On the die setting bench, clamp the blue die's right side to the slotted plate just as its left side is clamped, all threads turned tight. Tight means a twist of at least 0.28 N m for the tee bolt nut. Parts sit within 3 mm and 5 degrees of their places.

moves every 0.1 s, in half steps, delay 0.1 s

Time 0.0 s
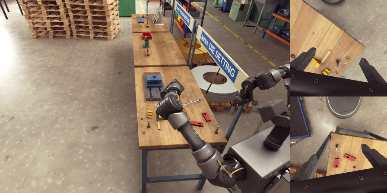C538 R656700472500600500411500455110e718626486 L541726481500600500411500455110e536645419

hold
R500496500 L500496500
R500488500e500488500 L500488500e500488500
R500476500e500476500 L500476500e500476500
R500466498e500464502 L500464500e498464500
R500456498e500456500 L500454498e500456500
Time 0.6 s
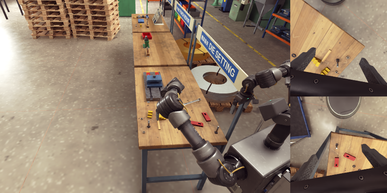C538 R656695472500600500411500455110e718622485 L541722481500600500411500455110e536641419

R500444500e500450496 L500444498e502450498
R500446500e502452496 L500448500e502452498
R500452500e500456498 L500454500e502454500
R502458500e500458500 L500456500e500456500
R500458500e500456500 L500456500e500456500
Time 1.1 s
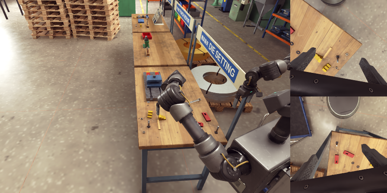C538 R656682472500600500411500455110e719610485 L541709481500600500411500455110e536628419

R500456500e500456500 L500456500e500456500
R500458498e500458500 L500458500e500458500
R500456498e500458500 L500456500e500458500
R500458500e500458502 L500458500e500458500
R500458500e500456502 L500458500e498458500
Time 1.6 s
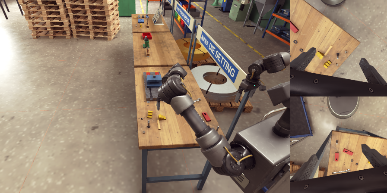C538 R656671472500600500411500455110e719599485 L541697481500600500411500455110e536617419

R500456500e500456500 L500456500e500456500
R500456500e500456500 L500456500e500456500
R500456500e500456500 L500456498e500456500
R502456500e500456500 L502456498e500456500
R500458500e500458500 L500458500e500458500
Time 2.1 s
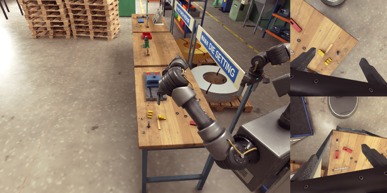C538 R656660472500600500411500455110e719587485 L541686481500600500411500455110e536606419

R500460500e500458500 L500460500e500458500
R500464500e498460504 L500466500e498462502
R500474500e498468506 L500474500e496468502
R500488498e498482506 L500486500e496482502
hold
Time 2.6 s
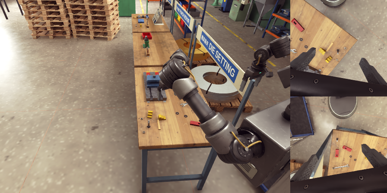C538 R656652472500600500411500455110e718579485 L541679481500600500411500455110e536598419

R500498500
hold
hold
hold
B499500502
B496500509
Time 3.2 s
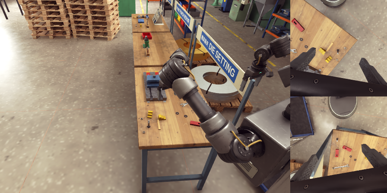C538 R656652472500600500411500455110e718579486 L541679481500600500411500455110e535597419

B489500522
B482499536
R498496490 L498496490 B476499549
L498496486 B471498559
B466498567
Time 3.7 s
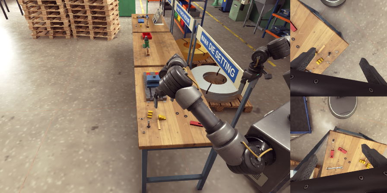C538 R647652462500600500418500443110e707579484 L532679454500600500418500443110e536597392

R500498496 L500498494 B464498572
R502500500 B462497576
B462497577
B463497574
B466498567
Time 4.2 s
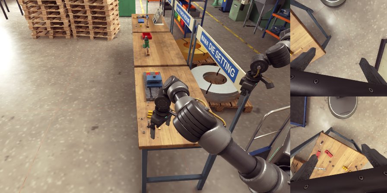C538 R635652441500600500435500424110e690579479 L526679405500600500435500424110e543597351

B470498559
B474499551
B480499539
R500502508 L500500508 B487499526
B494499513
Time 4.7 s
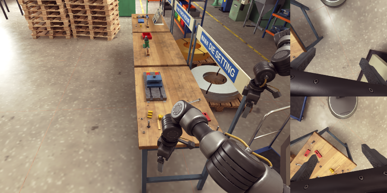C538 R632652423500600500451500413110e676579471 L531678367500600500450500413110e559597315

R498502508 L498502510 B501500504
B507500503
B513500506
L496502500 B519500510
B525500513
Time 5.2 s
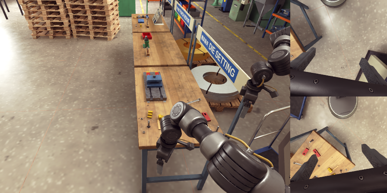C538 R628652425500600500452500412110e672579471 L528678367500600500452500412110e559598313

B530500516
B535500518
B540501521
B544501523
B549501523
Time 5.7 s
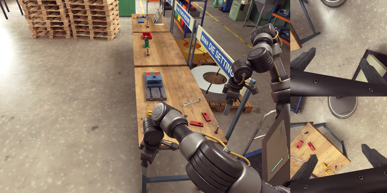C538 R604652429500600500459500409110e643579479 L509679364500600500459500409110e543598313

B554501523
R496500498 B558501526
L496502498 B562502529
B564502530
B567502530
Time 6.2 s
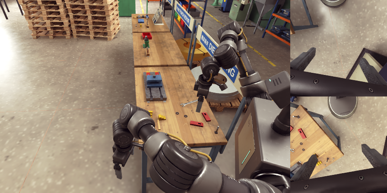C538 R572652434500600500467500406110e612579486 L483679361500600500467500406110e524598313

B570502531
B571502533
B572502532
B573502532
B573502534
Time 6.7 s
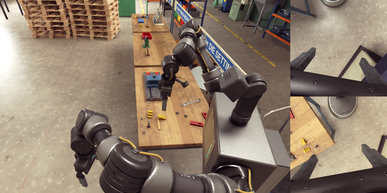C538 R528652436500600500478500402110e562579493 L448679353500600500478500402110e495598310

B574503534
B573503533
B573502532
B571502530
B569502531
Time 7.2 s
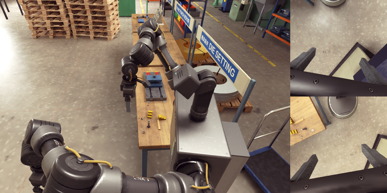C538 R479652431500600500491500400110e500579492 L411679338500600500491500400110e460598301

B565502530
B563502528
B561502527
B557502525
B553502523
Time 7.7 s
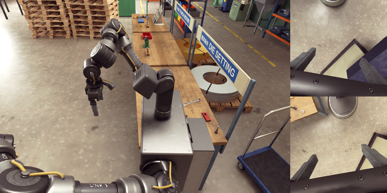C538 R445652424500600500501500400110e463579487 L386679325500600500501500400110e441598294

B548501521
B544501518
R506498502 L504496504 B539501517
B534501515
B528501512
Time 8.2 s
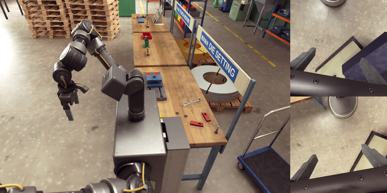C538 R418652416500600500509500400110e431579480 L366679313500600500509500400110e423598286

B522501509
B517501507
R506498502 B511501504
B506501503
B502501500
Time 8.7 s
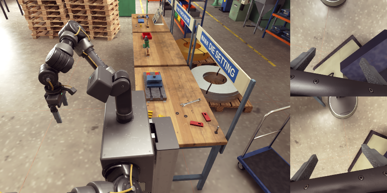C538 R407652413500600500511500401110e416579477 L359679308500600500511500401110e415598282

B503501496
B505500492
B509500486
B511500481
B515500475
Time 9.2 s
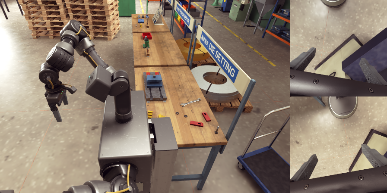C538 R406652416500600500508500400110e416579479 L354679313500600500508500400110e408598285

B517500471
B519500466
R502500502 B522500461
L502500502 B525499456
B527499451
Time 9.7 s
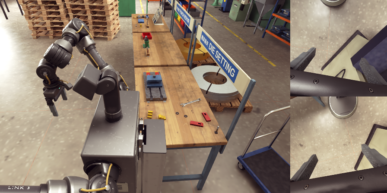C538 R400652426500600500496500400110e417579488 L336678330500600500496500400110e386598295

L496502504 B529499448
B532498444
B535498439
R500500504 B537498436
B539497434
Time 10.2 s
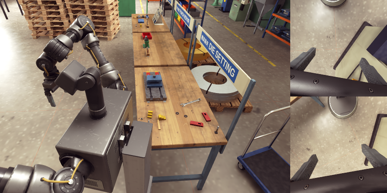C538 R393652442500600500479500402110e421579498 L314679359500600500479500402110e361598313

B540497430
B542497429
R504500502 B544496426
B546496423
L500500506 B547496423
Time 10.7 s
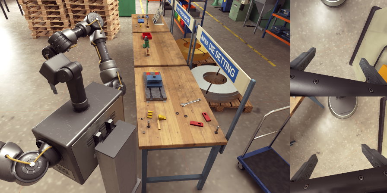C538 R390652467500600500454500411110e431579514 L291679408500600500454500411110e326598350

B549496422
B549495419
B551495418
B552495418
B553495417
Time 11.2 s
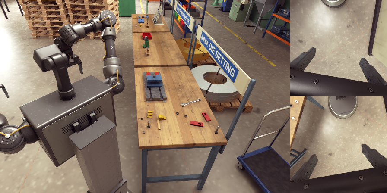C538 R394652497500600500430500429110e448579529 L282679469500600500430500429110e299598404

B553495415
B553495415
B554495413
B554495414
B554494413
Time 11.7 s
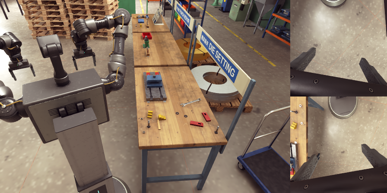C538 R410652528500600500409500458110e473579540 L295679542500600500409500458110e288598480

B555494411
L504498500 B554494413
B553495417
B553495415
B552495418
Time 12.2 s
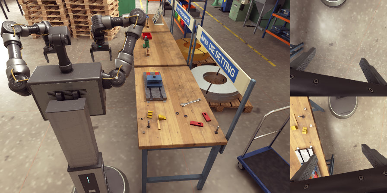C538 R431652549500600500401500487110e493579542 L326679596500600500401500487110e299598533

B552495418
B550495421
B550495422
B548496426
B548496428
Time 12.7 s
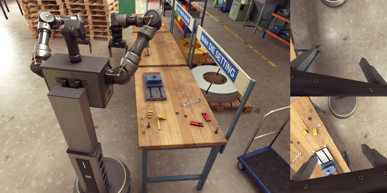C538 R459652563500600500402500519110e516579536 L374679640500600500402500519110e329598590

B545496430
B543496433
B542497436
L500498496 B541497441
B539497443
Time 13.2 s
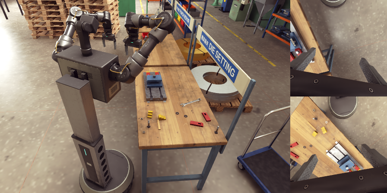C538 R486652567500600500411500545110e534579526 L425679665500600500411500545110e369598629

B537498445
B535498450
L498498498 B532498453
R498498498 B530499456
L496498496 B528499460
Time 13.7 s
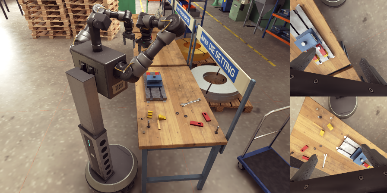C538 R508652565500600500422500563110e545579515 L470679674500600500422500563110e408598652

B526499464
R498500500 B523499466
B520499472
B518500474
B515500478
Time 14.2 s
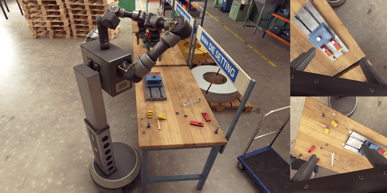C538 R522652562500600500432500573110e552579506 L499679675500600500432500573110e436598663

B512500481
L496498500 B510500484
R496498500 B508500487
B505500491
R498500502 B502500495
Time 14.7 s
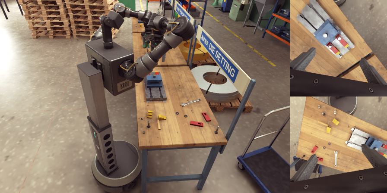C538 R528652560500600500436500577110e555579503 L511679675500600500436500577110e449598666

hold
hold
hold
hold
hold
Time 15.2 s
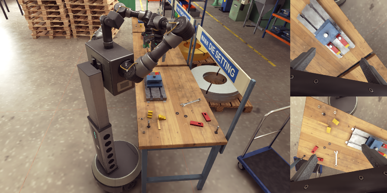C538 R527652560500600500437500577110e555579502 L512679674500600500437500577110e451598667

hold
hold
hold
hold
B503500501
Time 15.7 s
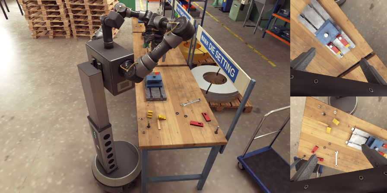C538 R528652560500600500437500578110e555579502 L512679674500600500437500578110e451598666

B515500503
B530500507
B543501512
B548501515
B545501513
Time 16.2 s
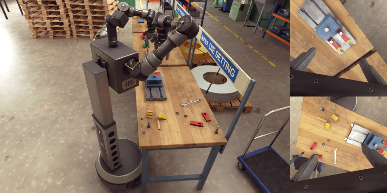C538 R537652569500600501436500577110e563579510 L520678683500600500436500577110e458598673

B534501509
B518501506
hold
hold
hold
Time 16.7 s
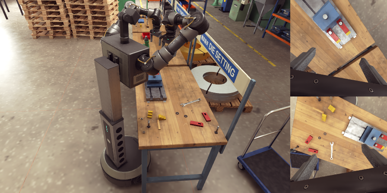C538 R549653583499600499434500575110e576578522 L529680696499600499434500575110e464597684

hold
hold
hold
hold
hold
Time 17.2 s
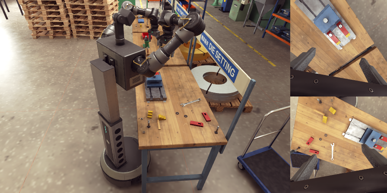C538 R547653580500600500434500575110e576579523 L528679694500600500434500575110e466598683

hold
hold
R498508480500522498500e498496484 L488492490 B500500500
R522526480500546500494e504502474
R542540481500566502500e519516470
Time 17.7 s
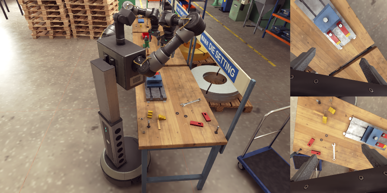C538 R547653577501600500442500582110e575578522 L526678692500600500434500575110e466598683

R548546477500578502491e528528470
R547552467500590500500e529532466
R543554457500600498495e521524460
R543554453500604498500e521526458
R547556455500608500496e527536458
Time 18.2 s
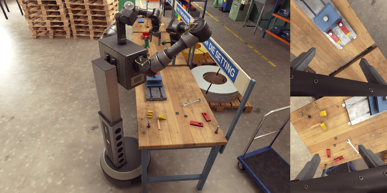C538 R559667570500600500515500599095e581584513 L527679693500600500434500575110e466598683

R553560461500608500500e533546461
R555562463500608500496e531548463
R555560461500608500500e527548460
R551558457500608500495e525550460
R549556457500608498500e523550460
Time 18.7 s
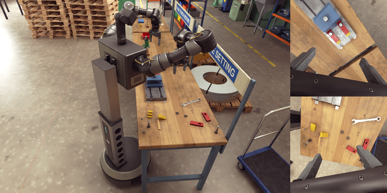C538 R572682560499600500590501544083e589596503 L527679694500600500434500575110e466598683

R547558457500608498496e521552460
R551558459500608498500e517552460
R553560459498608500496e515552458
R553560459500608500500e509550460
R551560459500606500495
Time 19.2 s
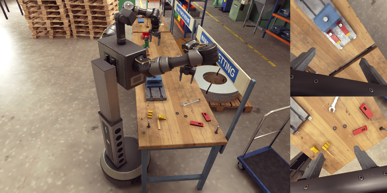C538 R585697549499600500587501451074e594609492 L527679693500600500434500575110e466598683

R551558459500606498500
R549558457498608498496
R551558457498608498500
R551560459500608498496e499542466
R551558461500608498500e497536468
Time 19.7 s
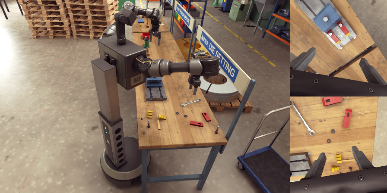C538 R600714537500600500500500400061e595625480 L527679693500600500434500575110e466598683

R551558459500608500495e496536472
R551558459500608500500e498548476
R551560459500608498496e498552476
R551558459500606498500
R551558459500606498496
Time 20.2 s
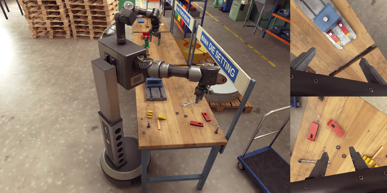C538 R611728527499600500424499435052e595634475 L527679693500600500434500575110e466598683

R551558459500608500500
R551558461500608498495
R551558459500608498500e500540498 L500500500
R551558459500608498496e500544500
R551560457500608500500
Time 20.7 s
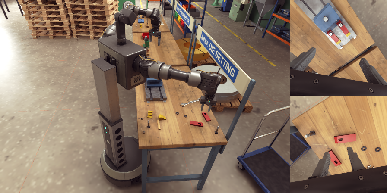C538 R625743517500600500403500526039e594643473 L527679693500600500434500575110e466598683

R551558459500606500496
R551558459500606498500
R549556463500604498497
R543550467500592498500
R536542471500580500500
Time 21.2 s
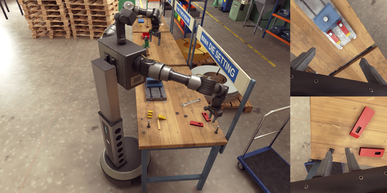C538 R637759506499600500463500593032e596653476 L527679693500600500434500575110e466598683

R530534475500566500500e508524524
R524528480500554498500
R514516488498532498500
R504506494498512500497
R500500500
